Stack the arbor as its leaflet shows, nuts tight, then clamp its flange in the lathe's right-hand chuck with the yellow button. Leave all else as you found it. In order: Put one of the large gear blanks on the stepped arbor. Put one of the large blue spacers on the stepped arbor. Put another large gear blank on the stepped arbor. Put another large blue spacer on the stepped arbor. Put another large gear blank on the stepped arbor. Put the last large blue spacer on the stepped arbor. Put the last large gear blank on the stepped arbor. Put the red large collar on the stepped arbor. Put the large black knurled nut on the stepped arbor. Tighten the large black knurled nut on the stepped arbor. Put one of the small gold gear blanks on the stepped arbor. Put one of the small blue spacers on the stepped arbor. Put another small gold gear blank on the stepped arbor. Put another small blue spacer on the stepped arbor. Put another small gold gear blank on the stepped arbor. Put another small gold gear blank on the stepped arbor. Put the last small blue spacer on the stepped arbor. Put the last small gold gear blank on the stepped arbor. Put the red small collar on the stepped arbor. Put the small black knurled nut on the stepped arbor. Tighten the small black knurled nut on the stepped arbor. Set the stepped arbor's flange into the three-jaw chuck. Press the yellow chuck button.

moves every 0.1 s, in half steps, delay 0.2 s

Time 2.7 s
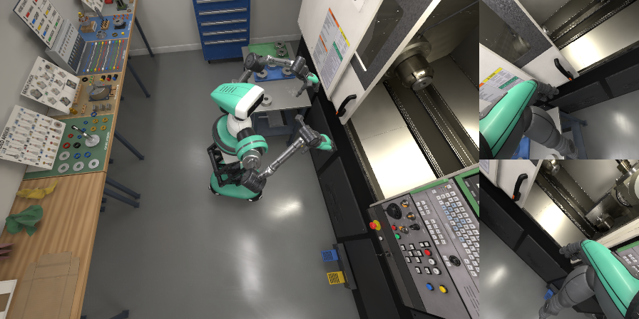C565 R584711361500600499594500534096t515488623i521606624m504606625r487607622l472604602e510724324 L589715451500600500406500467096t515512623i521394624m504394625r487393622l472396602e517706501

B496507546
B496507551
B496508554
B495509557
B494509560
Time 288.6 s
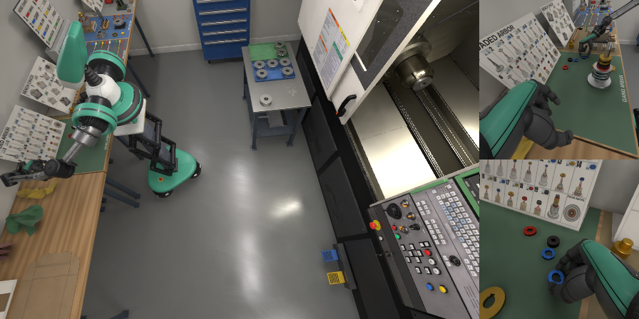C565 R167835498511586451402500478012t515527624i515566625m507543574r490540566l479539560e251754561 L184790375537587533567500426035t515487625i515419625m507456574r490459566l479461560e262734345

Rt500506499i501494499m500500497r500500497
Rt500506499i501493498m500500497r500501498l501501498
Rt500508498i501492497r500501498l501501498
R502500500t500509498i501491497m500500498r500501498
R502484500t500510497i501490497m500501498r500501498l500500498
R502464496500502500500t500511497i501489497m500500498r500501498l500500498
R510438485500508500500t500508498i501492498m500500497r500501497l500500498
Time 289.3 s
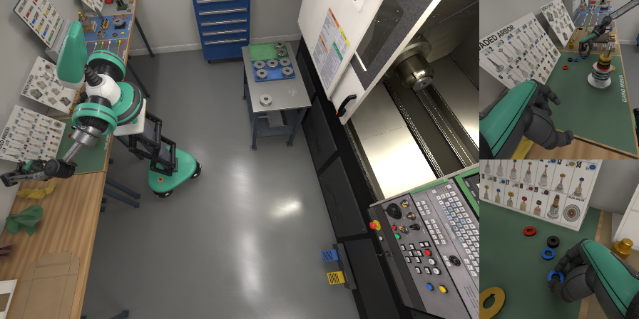C565 R167835498511586451402500478006t516531624i516562625m507543569r490541561l479540555e251754561 L184790375537587533567500426035t515487625i515419625m507456574r490459566l479461560e262734345

R524426473500512500500t500505498i500494498m500500497l500501498
R537428462498516500500t500506498r499501498
R542438455498520498500t501509498i501491497m500501498r499501498l500501499e538502521
R544442453498524498500t501511497i502490497l500501499e541520511
R549436448500528500500t501513496i502488496m500501498e535522506
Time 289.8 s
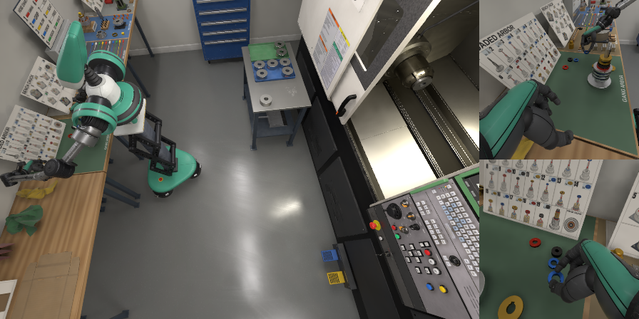C565 R171821494507587450401500486007t515531624i516561625m507544565r490542558l478541552e254746568 L184790375537587533567500426035t515487625i515419625m507456574r490459566l479461560e262734345

R554426440500532500500t501515495i502486495
R556420437500534500500t501517494i502484494
R559418435500534500500
R559420433500534498500
R559420433500534498500
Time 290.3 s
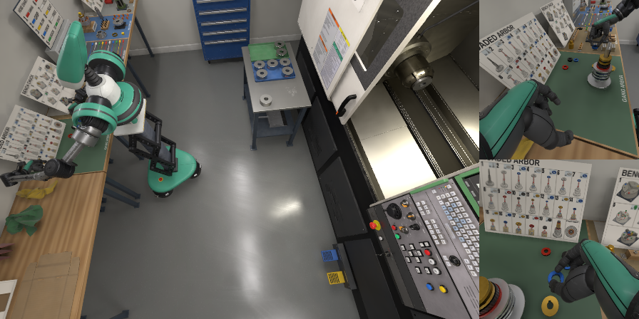C565 R184804480494587450401500512007t515531624i516561625m507545562r490543556l478542551e262752569 L184790375537587533567500426035t515487625i515419625m507456574r490459566l479461560e262734345

R556426437500532498500e469554430
R552432442500530498500e462550421
R540448455500522498500
R528466467502514498500
R514484482
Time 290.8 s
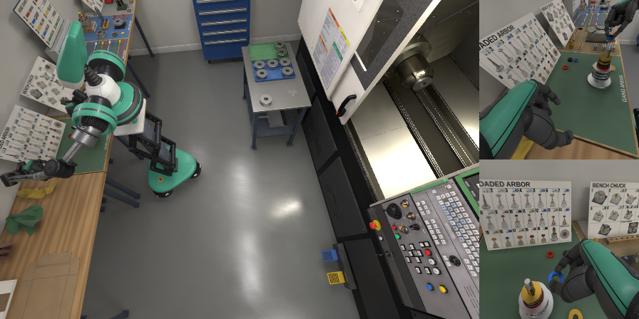C565 R198784464479586454409500541007t515531624i515561625m507545562r490543556l478542551e257764555 L184790375537587533567500426035t515487625i515419625m507456574r490459566l479461560e262734345

Rt502514495i503487495
Rt501508498i501493498
R500500500500500500500t501506498i501495498
hold
hold
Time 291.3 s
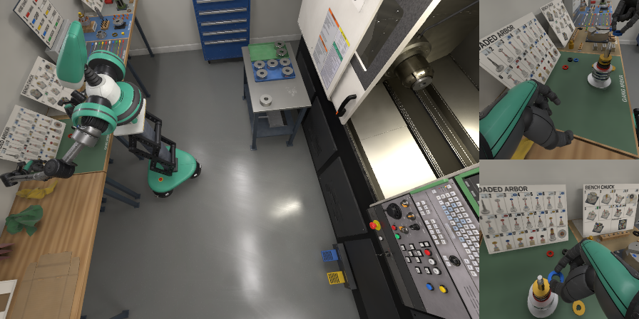C565 R202779460477587456411500546007t515531624i516561625m507545562r490543556l478542551e253768547 L184790375537587533567500426035t515487625i515419625m507456574r490459566l479461560e262734345

R494502485
R487504472
R484504464
R484506464
R489512474
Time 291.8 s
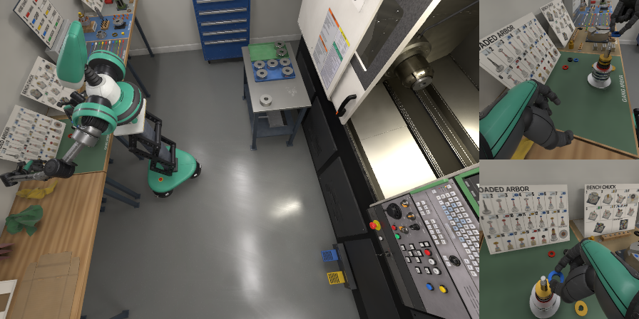C565 R201780457477587456412500547007t515531623i516562625m507545562r490543556l478542551e252769544 L184790375537587533567500426035t515487625i515419625m507456574r490459566l479461560e262734345

R496520487
R500526498
R502528502
R500526502
R500522500
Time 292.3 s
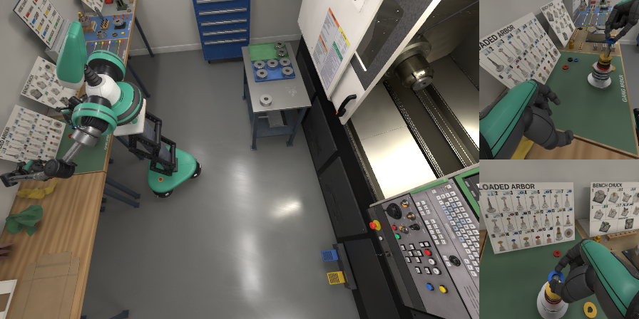C565 R198783452477587456412500547007t515531623i516562625m507545562r490543556l478542551e251771539 L184790375537587533567500426035t515487625i515419625m507456574r490459566l479461560e262734345

R500512500e499496506
hold
hold
hold
R502500500
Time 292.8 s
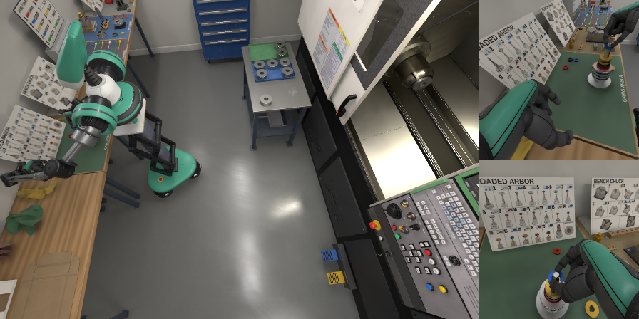C565 R198788452477587456412500547007t515531623i516562624m507545562r490543556l478542551e252771541 L184790375537587533567500426035t515487625i515419625m507456574r490459566l479461560e262734345

R502504500
R500508498
R500512500
R500512500
R502514500i501493498
R502512500i500494498
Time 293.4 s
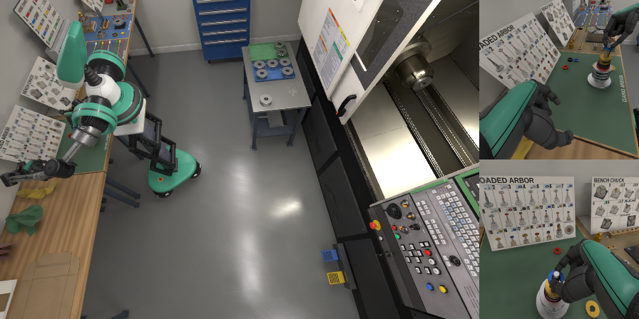C565 R198789452476587456412500547007t515532623i516562625m507545562r490543556l478542551e253771541 L184790375537587533567500426035t515487625i515419625m507456574r490459566l479461560e262734345

R502512500
R502512500i500493498
R502510500t500508498i501491497
R502510500t501510498i502488497
R502512500t500512497i502486496
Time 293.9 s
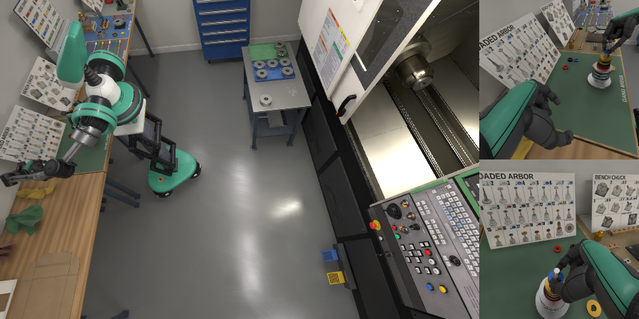C565 R198793452477587456412500547007t516532623i515562625m507545562r490543556l478542551e254772542 L184790375537587533567500426035t515487625i515419625m507456574r490459566l479461560e262734345

R502512500t501514496i503484495
R500512500t501515495i503482494
R500512500
R502512500t500509497i501488496
R502512500t500504499i500493498
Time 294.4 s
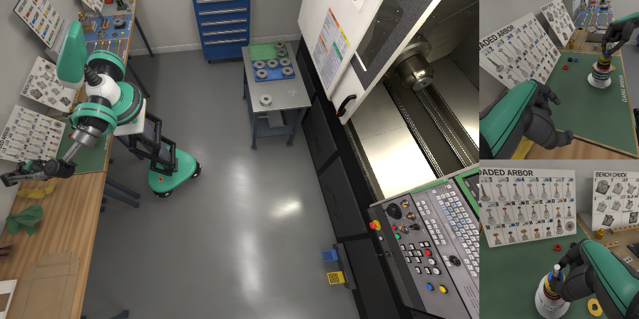C565 R198796452477587456412500547006t516533624i516563625m507545562r490543556l478542551e255772542 L184790375537587533567500426035t515487625i515419625m507456574r490459566l479461560e262734345

R502512500t500505498i501492497
R502510500t500507498i501490497
R502508500t501510497i502489496
R500500500500500500500t501513496i502486495
Rt501514495i503485494
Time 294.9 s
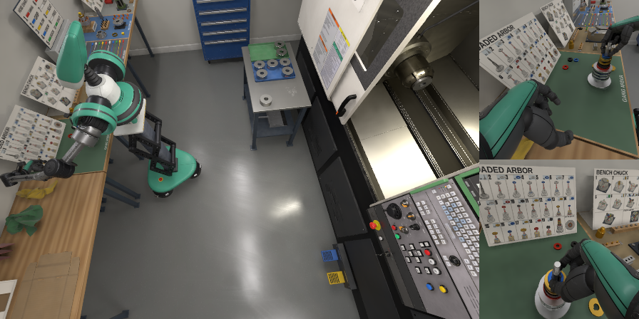C565 R198798452476586456412500547007t516532624i516562625m507545562r490543556l478542551e256773542 L184790375537587533567500426035t515487625i515419625m507456574r490459566l479461560e262734345

Ri502485495
R502500500
hold
hold
hold
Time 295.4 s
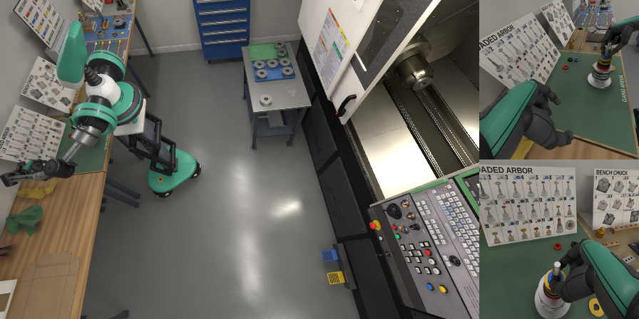C565 R198798452476586456412499547007t516532624i516562625m507545562r490543556l478542551e256773542 L184790375537587533567500426035t515487625i515419625m507456574r490459566l479461560e262734345

R502500500t500509497i502489496m500500502r500500501l501499501
Rt499497500i500502499m499500504r500500503l500499501
Rt499485501i500514500m499500507r500498508l501497505
Rt499482501i499517501m500499506r500499505l501498506
Rt499481501i499517501
Rt500492500i500507500m500499505r500500502l500500503
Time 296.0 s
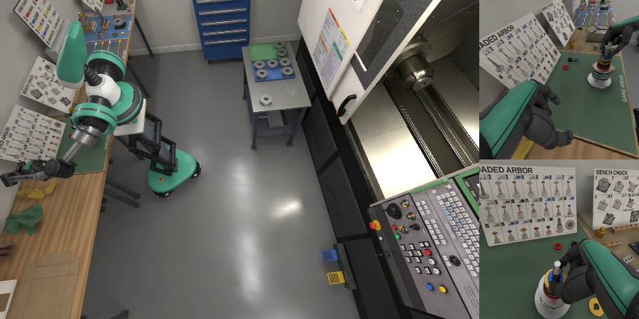C565 R198798452476586456412499547010t516529623i516565624m506545566r490542559l478541553e256773542 L184790375537587533567500426035t515487625i515419625m507456574r490459566l479461560e262734345

Rm500500505l500500502
Rt500501500r500500502l500500502
Rt500501500r500500502
R500498500r500499501
R502490502
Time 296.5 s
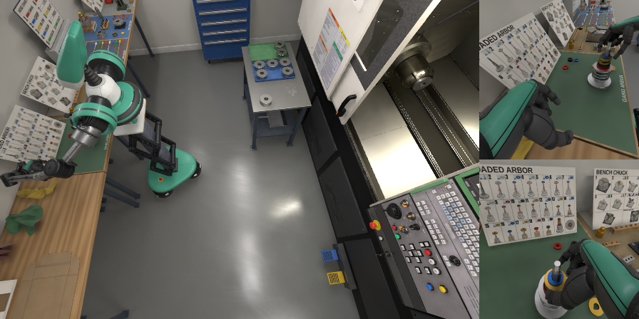C565 R198798452476586456412500547034t515513624i515580625m506544574r490541564l479539559e256773542 L184790375537587533567500426035t515487625i515419625m507456574r490459566l479461560e262734345

R503480506r500499501
R511476522
R521482541
R529496556
R532510563500498498500
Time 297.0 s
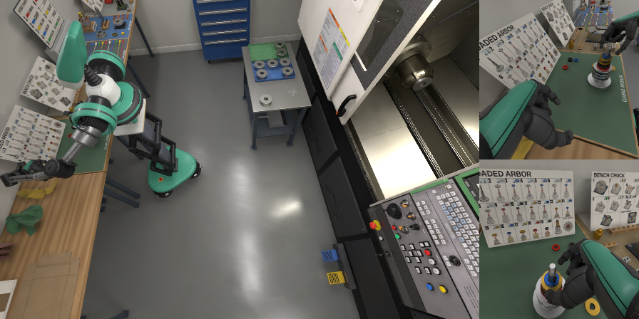C565 R200795455476587456412499547033t515514624i515580625m507544574r490540566l479539560e256772544 L184790375537587533567500426035t515487625i515419625m507456574r490459566l479461560e262734345

R531534560500496498500
R528560554500494500500e540460567
R526582552500492500500e539460559
R524590551500492500500e536464549
R524590549500494498500
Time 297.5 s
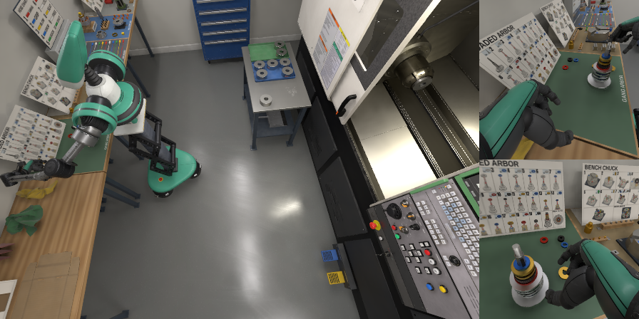C565 R207803470478587455410500544033t515514624i515580625m507544574r490540566l479539560e266765560 L184790375537587533567500426035t515487625i515419625m507456574r490459566l479461560e262734345

R523582545500494498500
R518564536500494500500
R513546526
R506524513500498500500
R503510504
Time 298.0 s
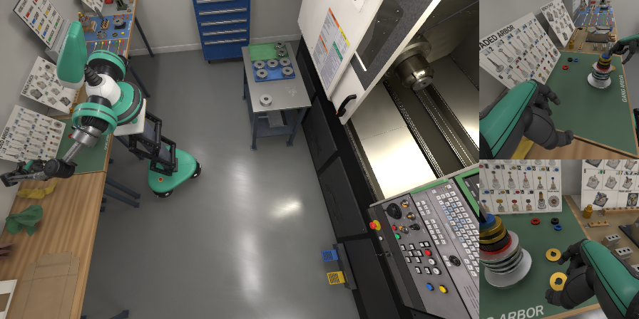C565 R212822480481587454408501539033t515514624i515580625m507544574r490540566l479539560e273758569 L184790375537587533567500426035t515487625i515419625m507456574r490459566l479461560e262734345

hold
hold
R494508503
R487520504
R483532506
